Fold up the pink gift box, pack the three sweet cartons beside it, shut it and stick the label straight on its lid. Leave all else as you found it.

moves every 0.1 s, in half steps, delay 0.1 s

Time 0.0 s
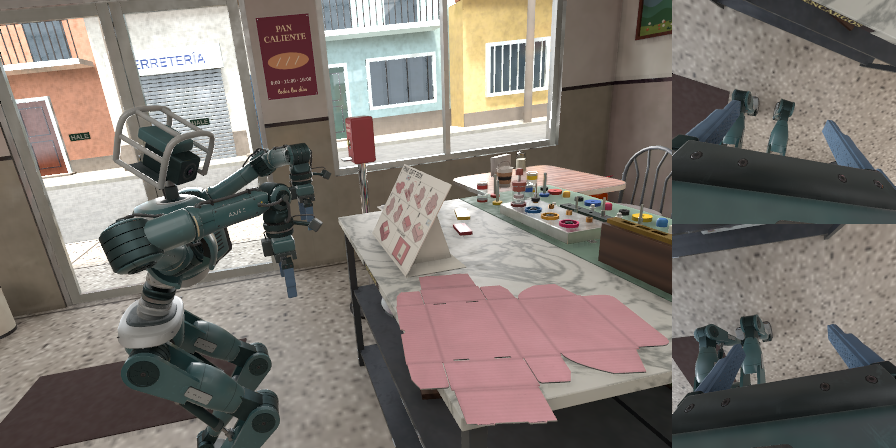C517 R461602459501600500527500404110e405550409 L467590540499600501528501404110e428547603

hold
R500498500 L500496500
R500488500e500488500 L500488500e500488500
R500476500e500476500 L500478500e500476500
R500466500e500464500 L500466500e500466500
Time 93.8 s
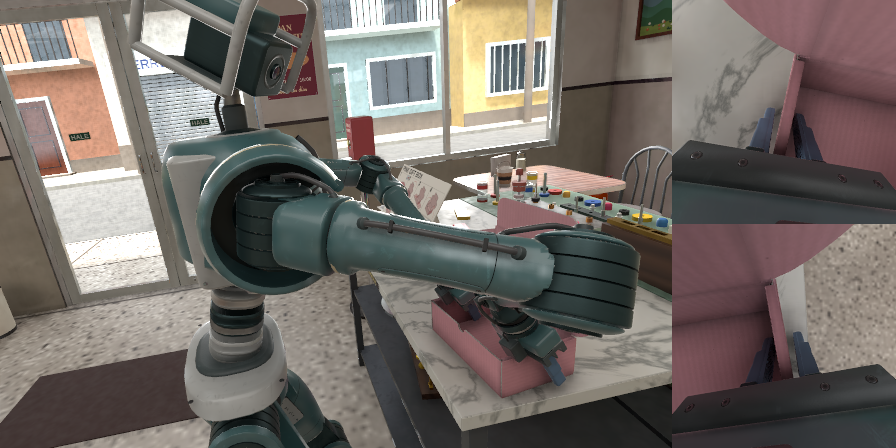C517 R584630397547588503531486406030e552545329 L567629454541587526530514406030e518549501

R479410499515504526500 L477408489469498520500
R465386497510502538500e489426463 L462386494469494528500
R458386492498502541500 L451390509478488533500
R468418494493500530500 L446410544485472528500
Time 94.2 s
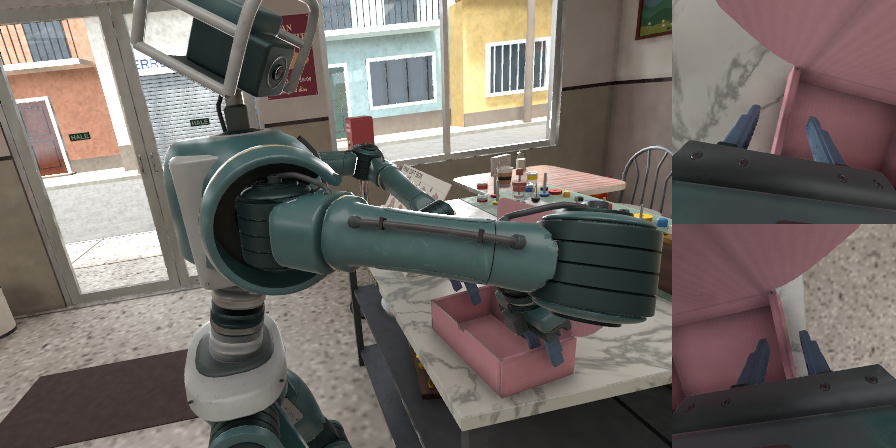C517 R580615396530595509530499405041e549535322 L562613452530595510531500405066e514540511

R483464497496498515500 L444432581490456516500
R496492500 L442450604492446506500
L444458612495442503500e409474583
L445460614495440503500
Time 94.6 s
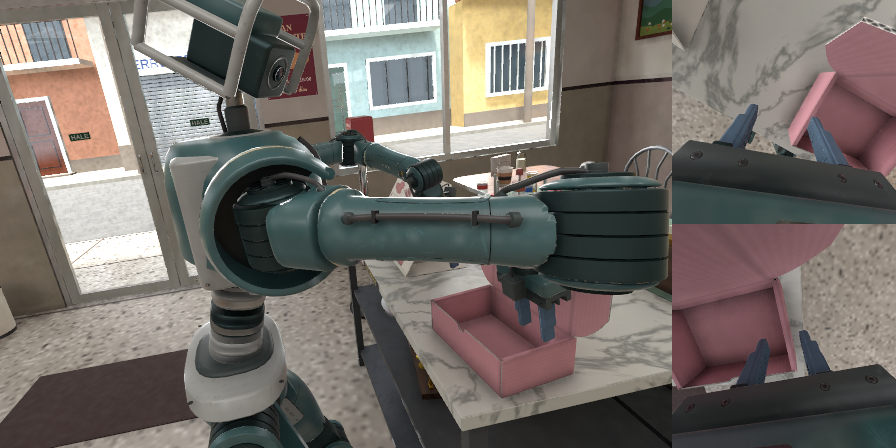C517 R576604395516598506530501405041e549529321 L551597466515599507556497417067e503532525

L444460612494440501500
L444460612494440501500
L444462612495440503500
L444462612496440502500
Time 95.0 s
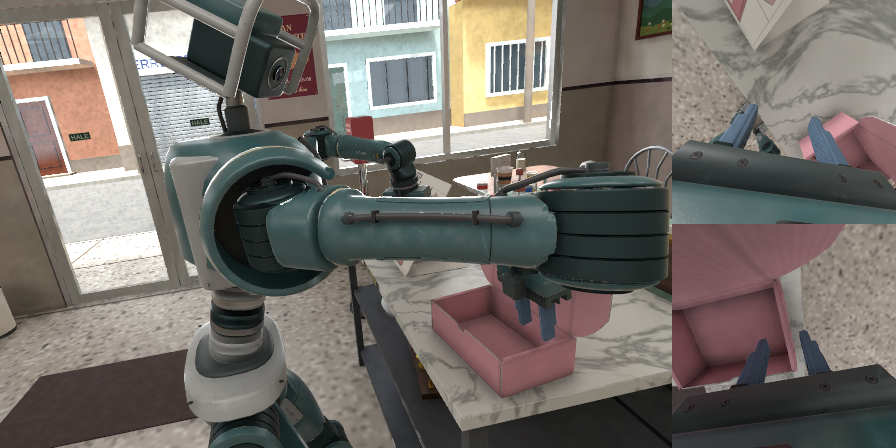C517 R576604395517598506530500405041e549529321 L539589490511599508586494449067e481529539

L444462612496442502500e393490526
L444460612496442500500
L446460612494442501500
R500502500 L446460612495442503500
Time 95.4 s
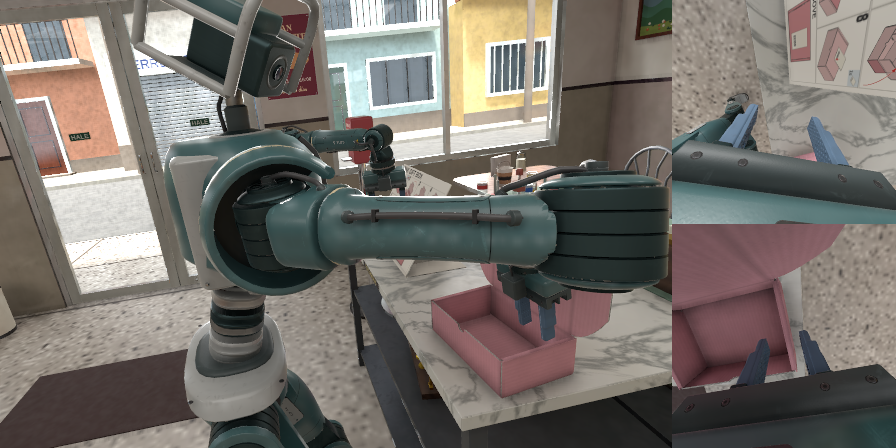C517 R576604395517598506530500405041e549529321 L527580514508599508599493490067e458528545

L448460611496442502500
L447462609496442500500
L447460609496442500500
L445460610494442501500
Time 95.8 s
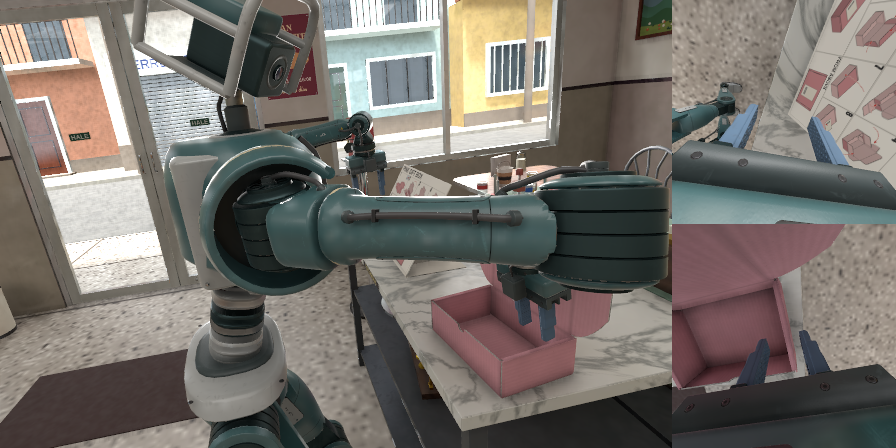C517 R576604395516598506530500405041e549529321 L516572537504600506594494533067e441530545

L447460609495442503500
L447460609496440502500
L447460609496442502500
L447460609496442500500
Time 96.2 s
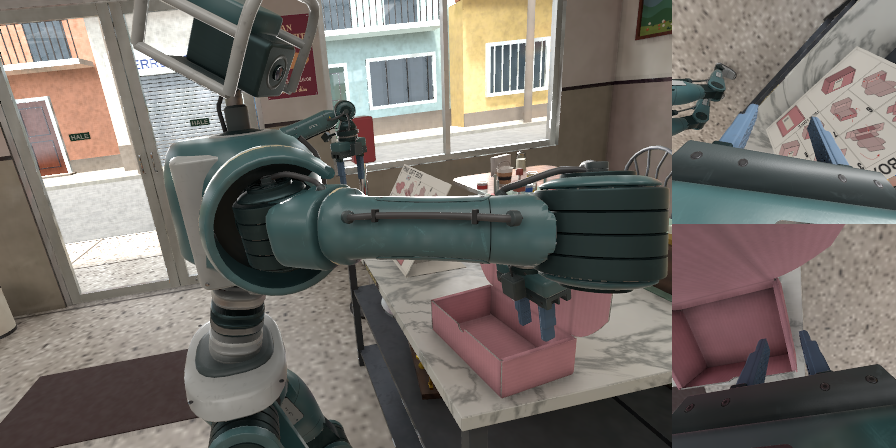C517 R576604395517598506530500405041e549529321 L504563560501600503572497570067e434531544

L449460608496442500500
L465472578498458501500
L486490534
hold
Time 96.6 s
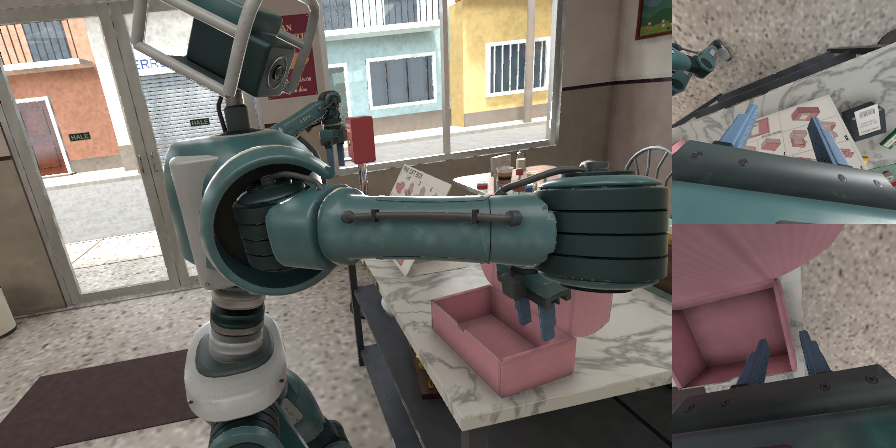C517 R576604395517598506530500405041e549529321 L494555581501600499540501592067e435530545

hold
L503500501
L503500501500500500500
hold
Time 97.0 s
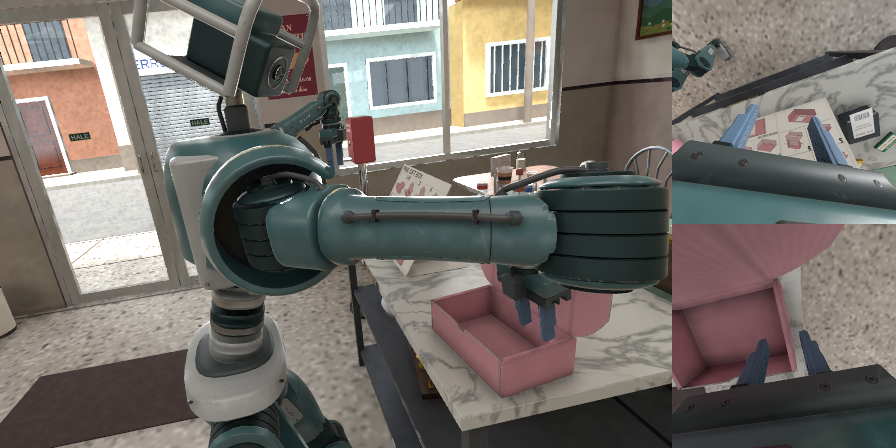C517 R576604395517598506530500405041e549529321 L493555582500600500539500592067e435530545

R499500498
hold
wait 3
B499502498
B498504496
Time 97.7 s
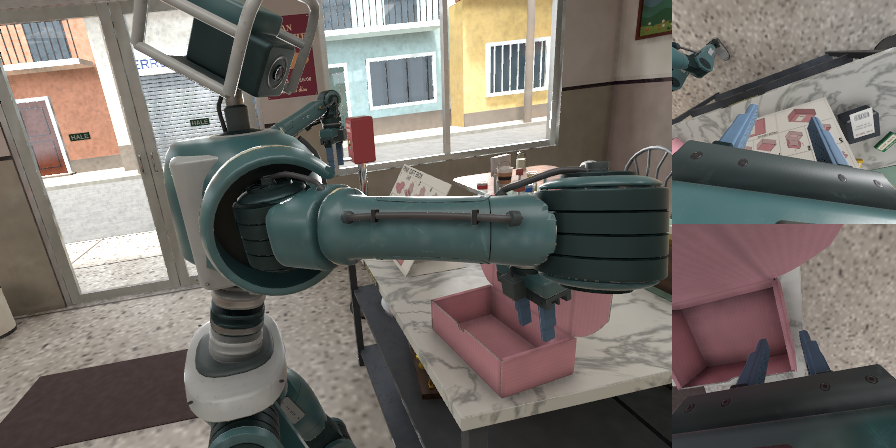C517 R576604395517598506530500405041e549529321 L494555582500600500539500592067e436530545

B497506494
B496508491
B495511488
B494513486
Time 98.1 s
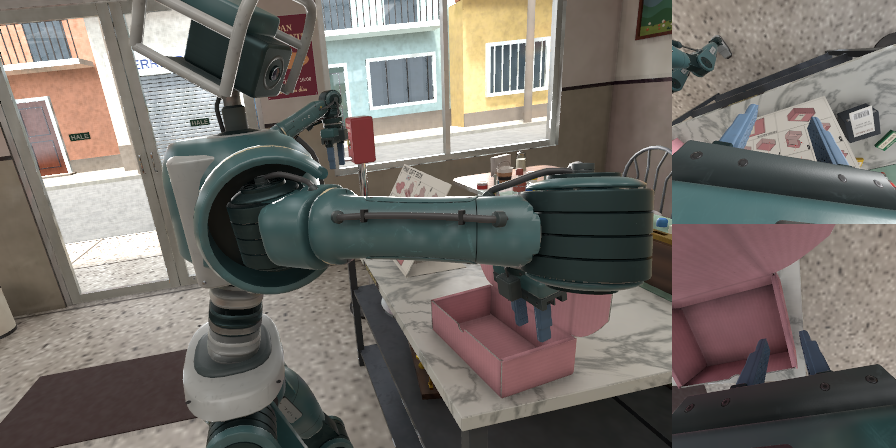C517 R574604395517598505529500404041e545529321 L495555583500600500540500591067e436530547

B493515484
B492517482
B491519480
B490521477
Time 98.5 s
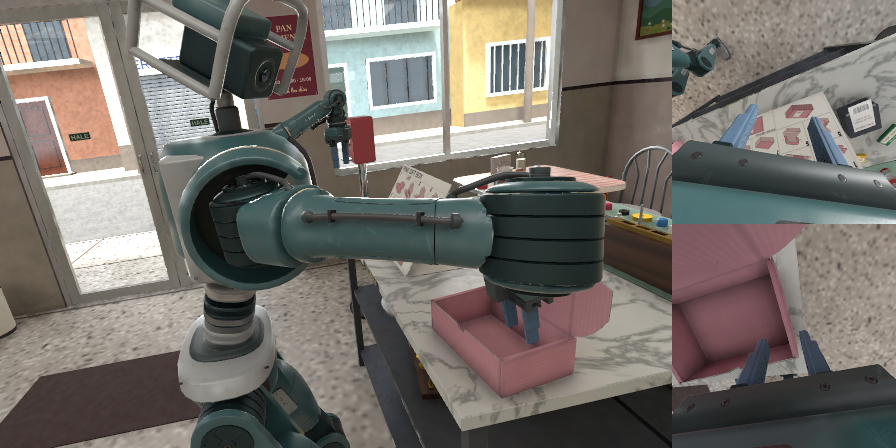C517 R568604394517598505524500403041e537529322 L499555586500600500545500589067e438530553

B489524475
B488526473
B487527471
B487529469
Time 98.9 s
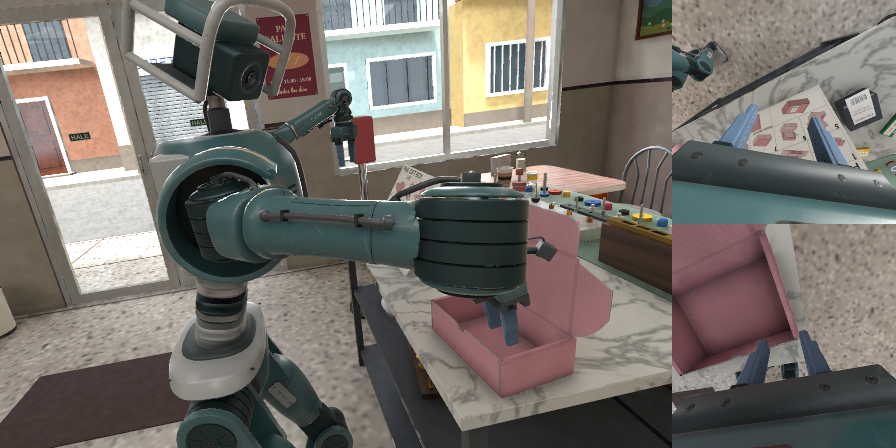C517 R560604394517598503517500401041e523529325 L504555590500600500551500586067e442530562

R500500500 B486531468
B486532466
B485533464
B484535463
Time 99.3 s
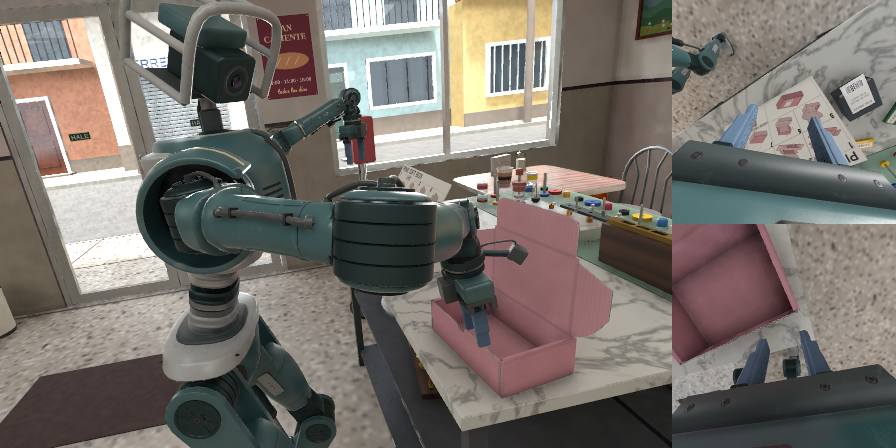C517 R549604395517598502508500400041e506529329 L512555596500600500559500581067e447530573

R500500500 B483536462
B483538461
B483539459
B483540458
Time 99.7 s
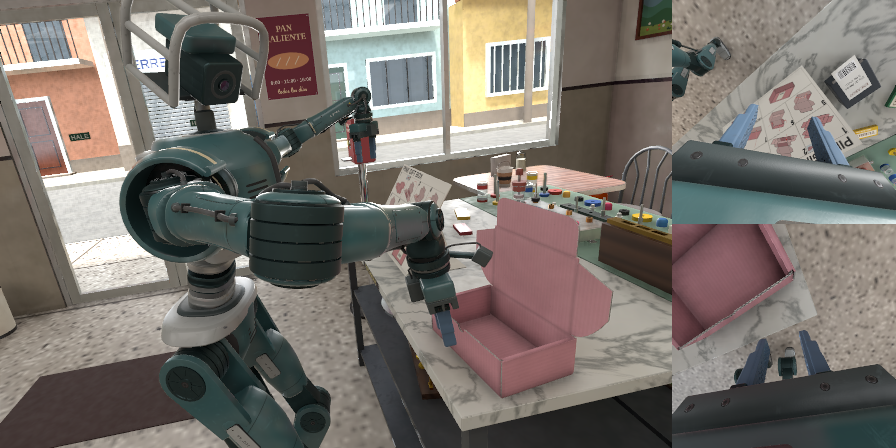C517 R536604398518598500496500400041e486529337 L522555601500600500568500574067e455530586

B482540457
B482541457
B482541456
B482542456
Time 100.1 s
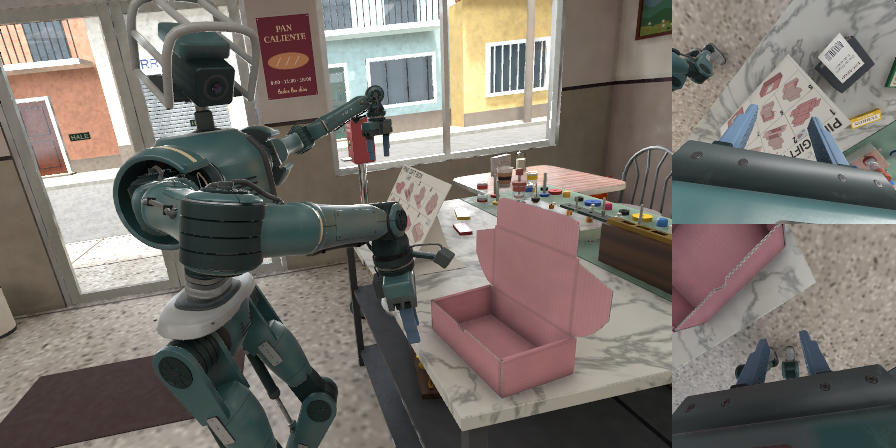C517 R523604402517598498484501401041e465529348 L534555605500600500576500565067e466530599

B481542456
B481542455
L498500501 B481542455
B481542455
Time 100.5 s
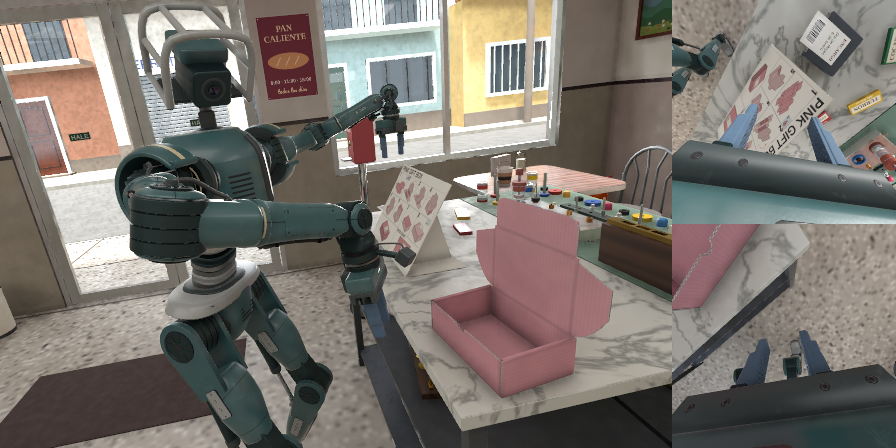C517 R509604408517598495471500404041e445529362 L547555609500600500584500554067e478530611

B481542456
B482542456
B482541457
B482541457
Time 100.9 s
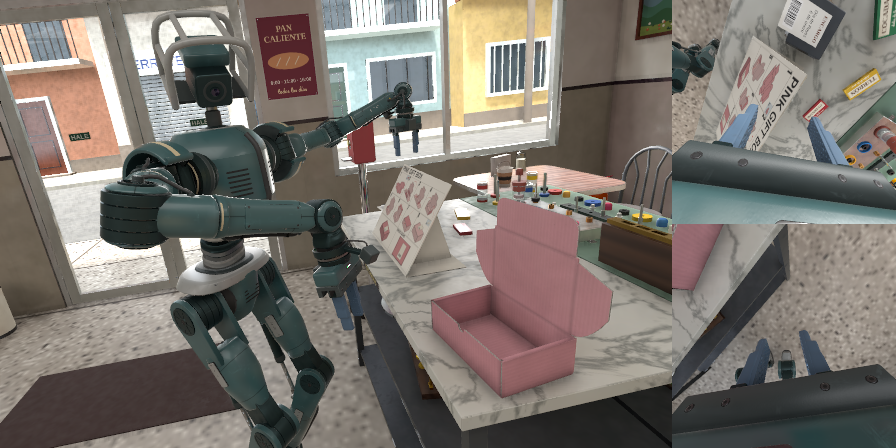C517 R496604416516598493459500409041e427529379 L560555610500600500591500542067e492530621

B482540458
B483539459
B483537461
B484536462
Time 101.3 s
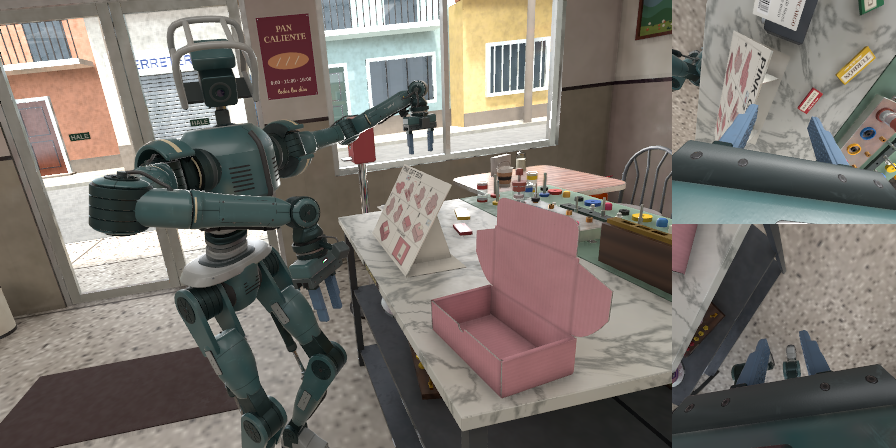C517 R485604426515598491448500415041e412529398 L573555610500600500595500531067e507530629

B484535462
B485534464
B485533466
B486531467
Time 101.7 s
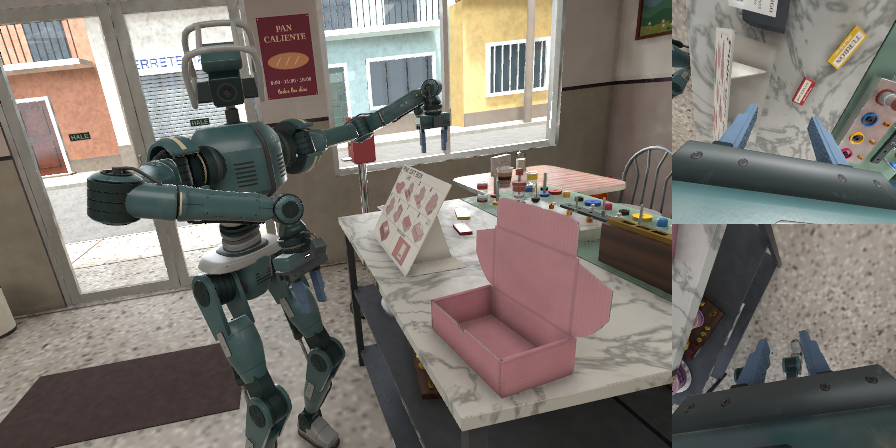C517 R477604434514598490440500420041e400529415 L583555608500600500598500521067e521530635

B487529469
B487527471
B488525473
B489524475
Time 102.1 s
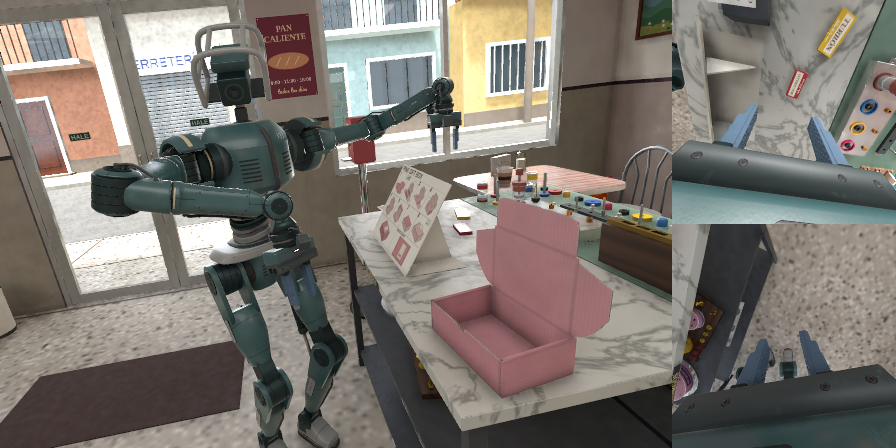C517 R471604442513598488432500426041e392529431 L592555606500600500599500512067e533530638

B490522477
B491520479
B492517481
B493515483
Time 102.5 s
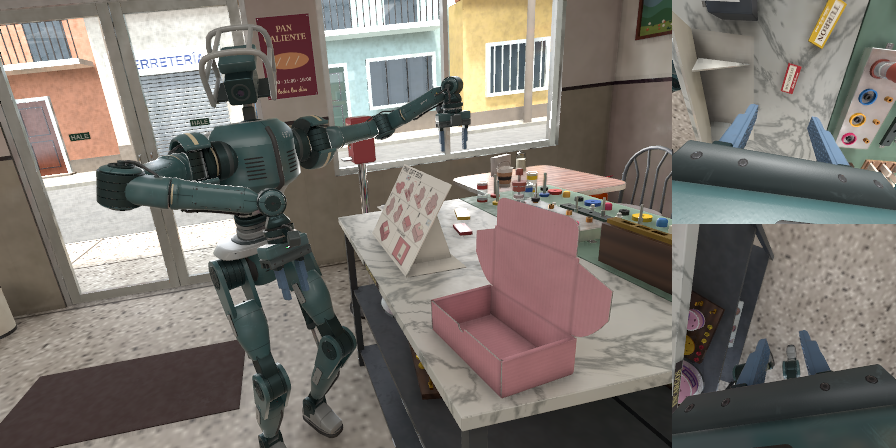C517 R466604450512598487427500432041e387529443 L600555604500600500600500504067e542530640

B494513486
B495511489
B495509491
B496506493
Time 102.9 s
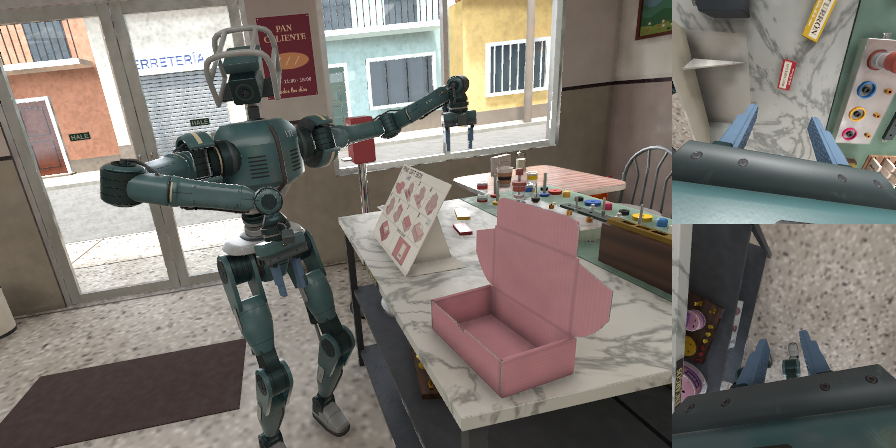C517 R463604454512598487424500435041e385529450 L604555602500600500600500500067e548530641

B498504495
hold
hold
hold
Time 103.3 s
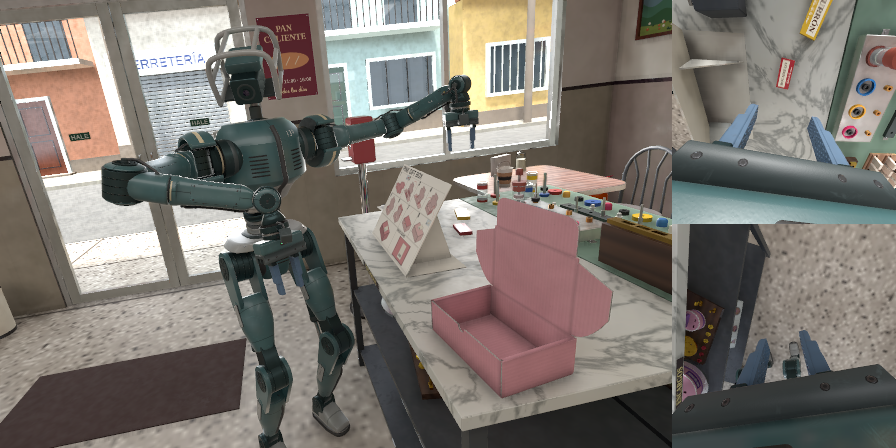C517 R462604456511598487423500436041e384529453 L605555601500600500600500498067e549530641

hold
hold
hold
L501542502
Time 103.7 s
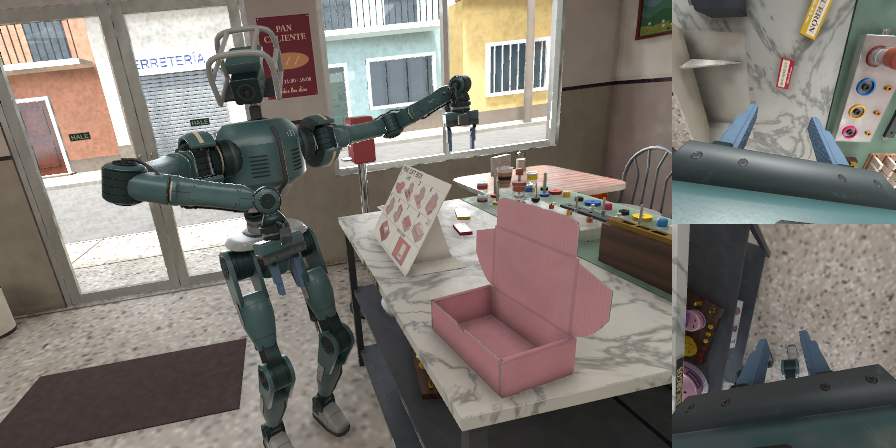C517 R462604456511598487423500436041e384529453 L605555601500600500600500498067e549530641

L501584502
L502604504
L502600504
L501600502
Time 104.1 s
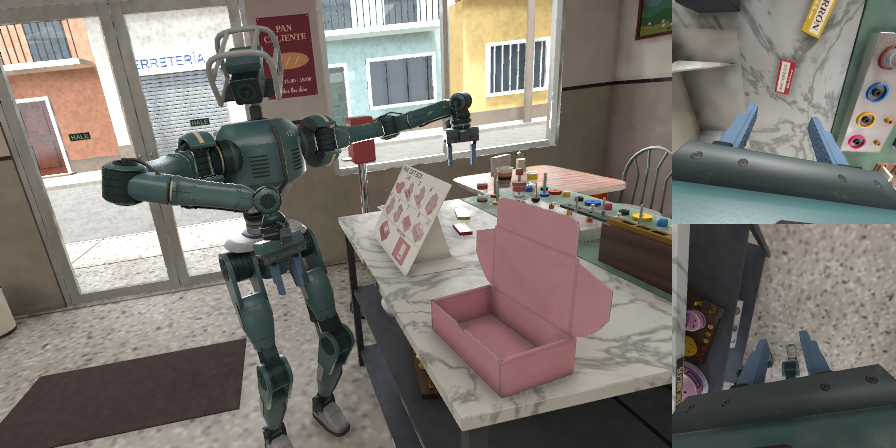C517 R462604456511598487423500436041e384529453 L606572601500600500600500498067e547532645

L501600502
L502600504
L502600504
L501600502
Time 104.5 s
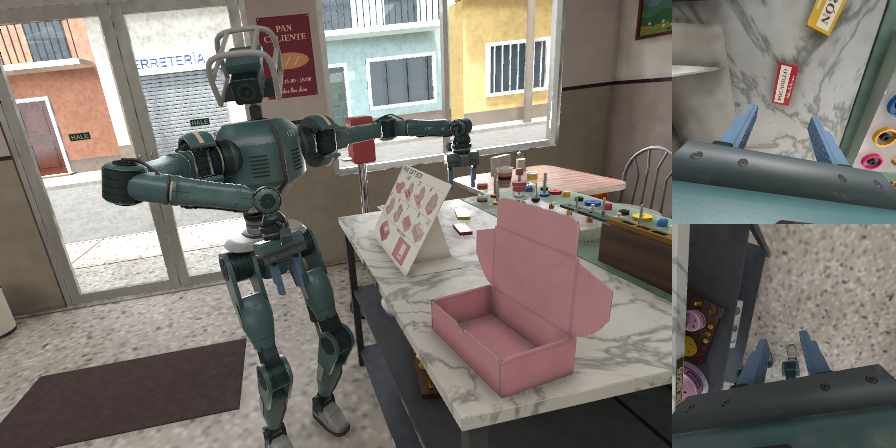C517 R462604456511598487423500436041e384529453 L606593602500600500600500498067e546533647

L501600502
L501600502
L501594502
L501560502
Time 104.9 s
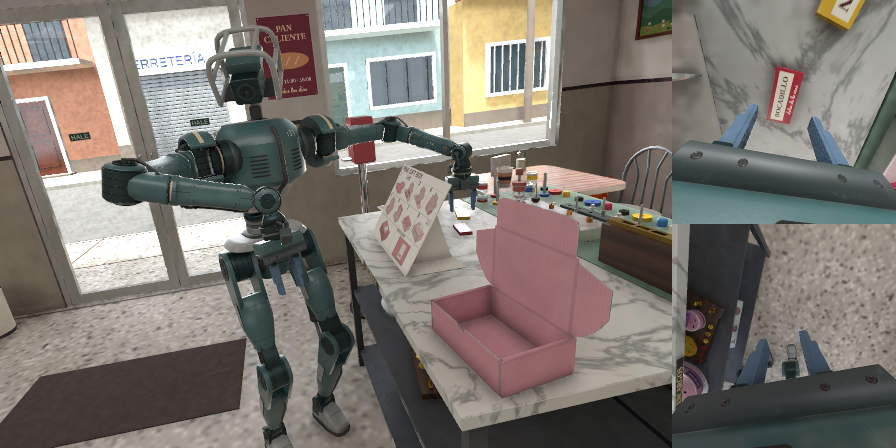C517 R462604456511598487423500436041e384529453 L606615603500600500600500498067e548534644

hold
hold
hold
hold
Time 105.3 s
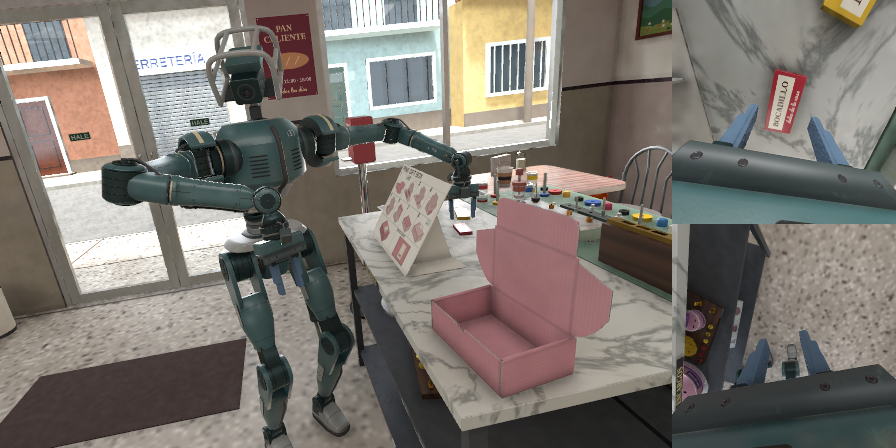C517 R462604456511598487423500436041e384529453 L606620603500600500600500498067e549535642

hold
L500536500500500500494
L499568498
L499566498
L499542498
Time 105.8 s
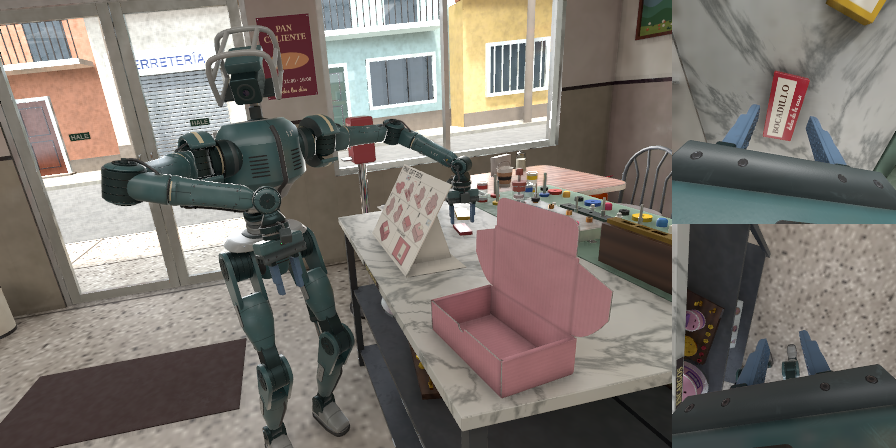C517 R462604456511598487423500436041e384529453 L606626603500600500600500498061e551536639

L500518500
L500506500
hold
hold
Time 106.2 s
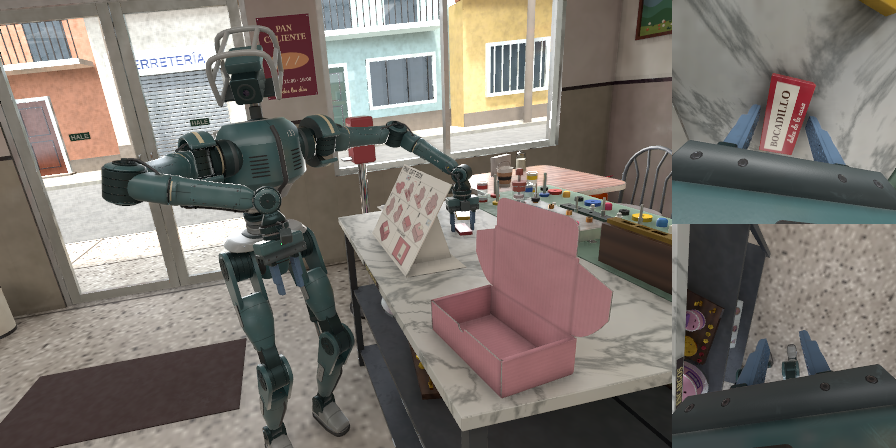C517 R462604456511598487423500436041e384529453 L606632603500600500600500498061e552538637

L500500500500500500483
hold
hold
hold
hold
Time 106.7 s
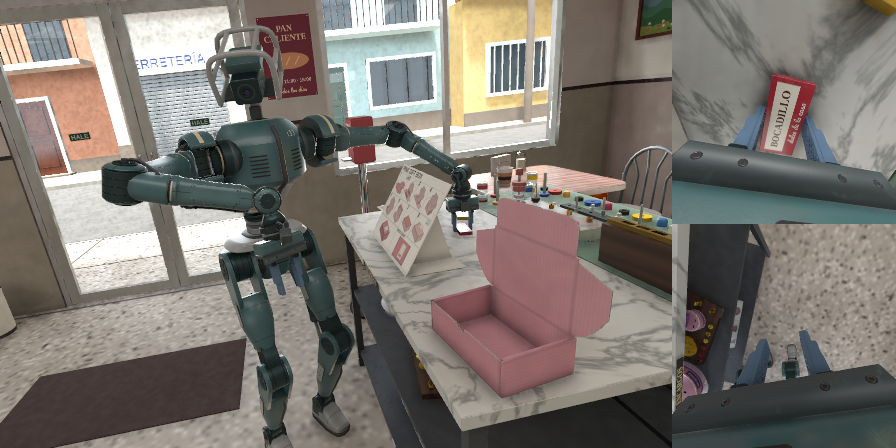C517 R462604456511598487423500436041e384529453 L606632603500600500600500498046e552538637

hold
L500494500
L499482498
L501444488500502500500
L498412470500506500500
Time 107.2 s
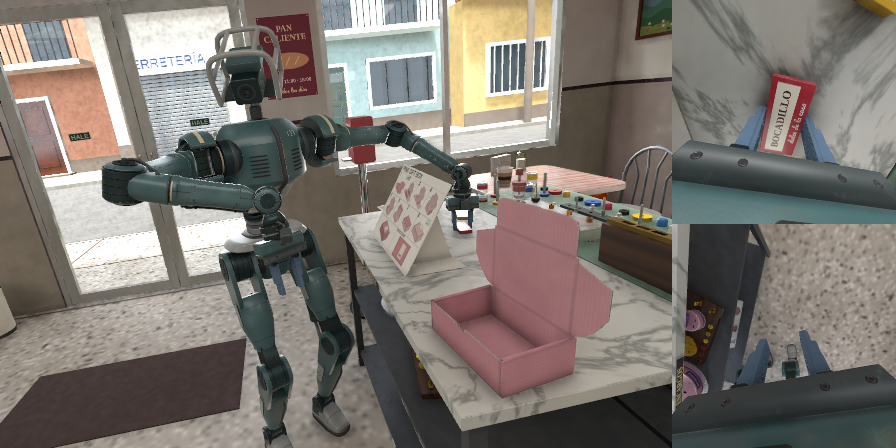C517 R462604456511598487423500436041e384529453 L605630603500600500600500498046e551537638

L497418435500516500500
L493446401500524500500
L493470378500530500500
L492480375502530499500
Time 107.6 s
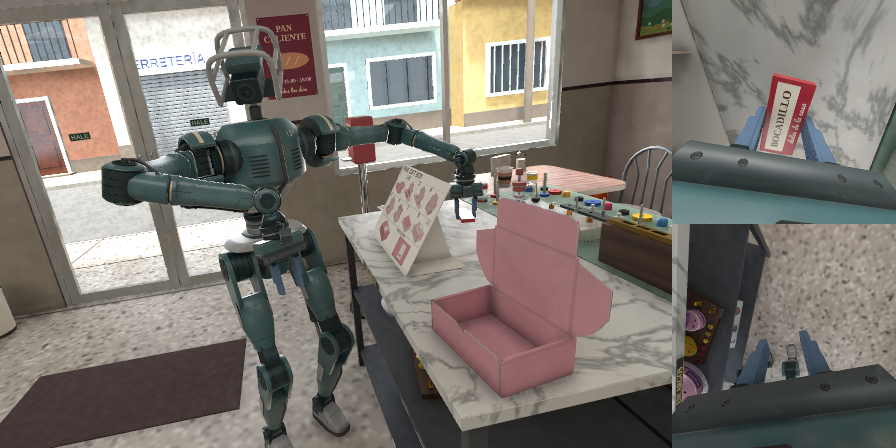C517 R462604456511598487423500436041e384529453 L605615587500600500599500485046e552536637

L490482376500530500500
L493482377500530500500
L493482377500530500500e524502408
L492484375500530500500e519496399
